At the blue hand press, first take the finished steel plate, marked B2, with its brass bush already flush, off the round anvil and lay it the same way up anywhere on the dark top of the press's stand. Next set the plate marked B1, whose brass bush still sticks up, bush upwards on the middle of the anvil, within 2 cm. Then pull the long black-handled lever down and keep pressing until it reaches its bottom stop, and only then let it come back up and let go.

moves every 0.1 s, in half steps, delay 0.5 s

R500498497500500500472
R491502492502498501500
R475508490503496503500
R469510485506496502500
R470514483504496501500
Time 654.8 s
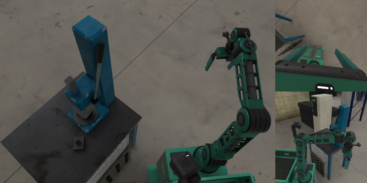C562 R632755421500600500600500508128e630702316

R468514482503496503500e498502527
R472516487505496504500e502504545
R473514486505496504500e508506556
R472516480505496504500e519508562
R471518481505496504500e529508565
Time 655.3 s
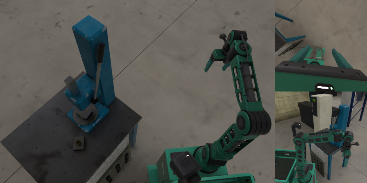C562 R627757419499600502599500510100e629702314

R475518480503496503500e540510564
R479516478503496503500e547510559
R481516479e553510546
R482514480502498501500e559510533
R481512482503496503500e558510527
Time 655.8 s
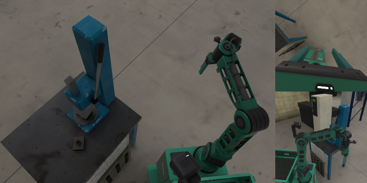C562 R619759418497600506599503514100e628702317

R481508482503496503500e556510526
R477508484505496504500e549510525
R477508484505496504500
R469512485505494504500
R445518478506492505500e559520538
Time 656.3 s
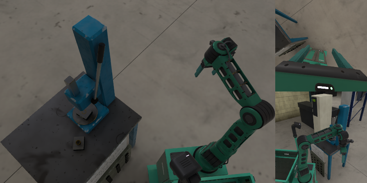C562 R613762415495600508599503517100e637703323

R428524471509490508500e561522532
R415526468514488509500e558522527
R401530465514486509500e546520533
R394532462514484511500e534522546
R394534462514484511500e524524562
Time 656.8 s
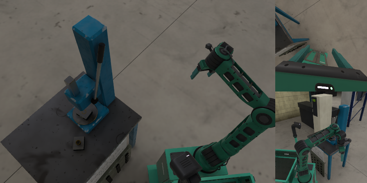C562 R606765413492599512598505521100e651705326

R394534462514484511500
R394534462514484509500
R394536462514484509500
R394534462512484510500
R396534463514486511500
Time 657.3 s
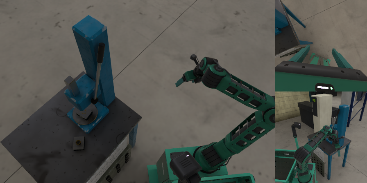C562 R582773405484596522594509533100e665710331

R394534462515486510500
R396534463514484509500
R393534466512484510500
R395532467512484510500
R396532469514486509500
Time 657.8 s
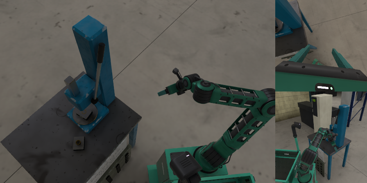C562 R555782395473591530588511546100e664713343

R395530470514486509500e418492508
R394530472514486509500e414494507
R401528475514486509500e418498508
R405526476514486509500e419504513
R412524481512488507500e422512526
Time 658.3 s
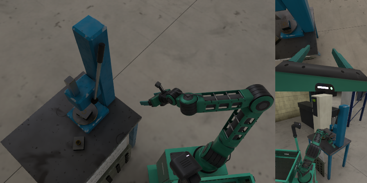C562 R527791387461584537580512558100e649711347

R409524482512488507500e417522541
R410524483511488506500e417530553
R402526484512488507500e409540560
R397526483512488507500e406542552
R392528483513488506500
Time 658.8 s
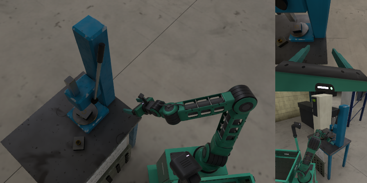C562 R500800380451577541572510568100e628708344

R388528485515488507500
R390528489514488509500
R391524491514488509500
R391524493512488507500e417566541
R399522494512488507500e425566537
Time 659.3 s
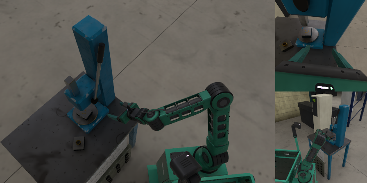C562 R475807375442569542564507577100e605714351

R423516499508492506500
R444510498506494505500
R473502501
hold
R500498497502500501500
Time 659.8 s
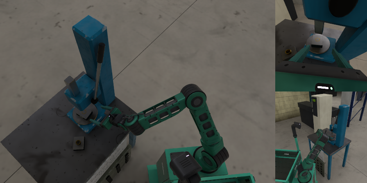C562 R446814372433561543555502583100e579728357

R501498498
hold
hold
hold
R500498497
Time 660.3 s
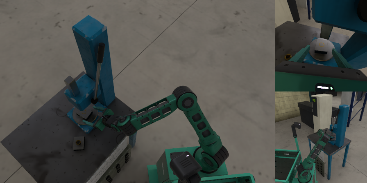C562 R436816372430558542552500585100e570734358

hold
R499498494
hold
R500498497
hold
R496502502
R486510507
R476520514
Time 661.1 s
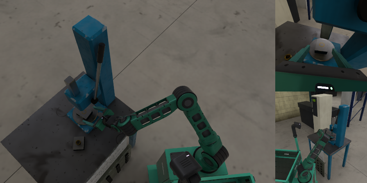C562 R436816372430557543552500585100e570734358

R462530523500502500500
R460532527
R462530523500502500500
R472522518
R477516512
R484512510
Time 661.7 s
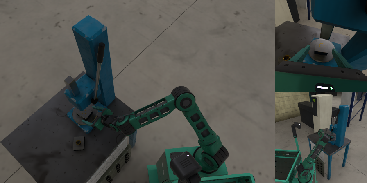C562 R433819374430557543552500585100e568737359

hold
hold
R501498496500500500460
R500498497500500500460
R500498497500500500460
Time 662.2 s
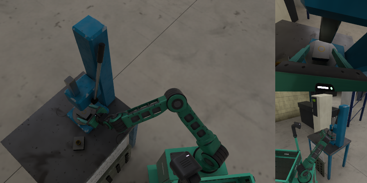C562 R424826380431558544553500585100e560745360

hold
R501500498500500500460
R500498497500500500460
R500498497500500500490
R500490497500500500490e503512518
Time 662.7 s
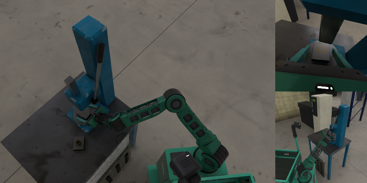C562 R423827380431557544553500585100e559746360

R500478497500502500490
R500468497
R500460497
R504464495
hold
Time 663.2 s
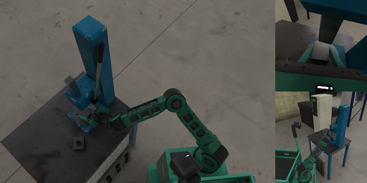C562 R423827380431557543553500585068e560745361

hold
hold
R508490484503504503500
R520490470503508503500
R533490444502516501500
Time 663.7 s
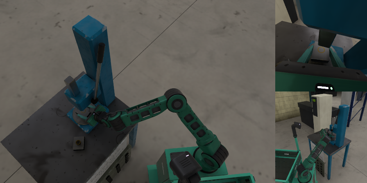C562 R423822380431558544554500584068e560744360

R548490433500524503500
R553490414500526503500e472496456
R557490415502528501500e468498448
R558500411500528500500e468490422
R557510415502528501500e473480400
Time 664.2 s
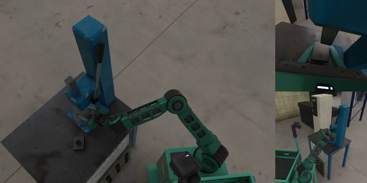C562 R426821377433557547557500582068e560743357

R554534422502526501500e473488400
R546552434502522501500e472502412
R539564449501518498500e470512426
R530560460500514500500e474516440
R520554472502510501500e480514458
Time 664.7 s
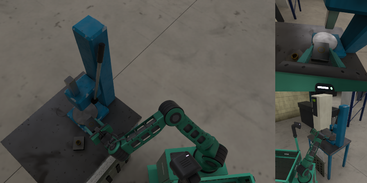C562 R440822356446557562576500565068e553739340

R511542483e486512473
R506526492e493508489
R503520497500500500528e497504497
R501508498
hold
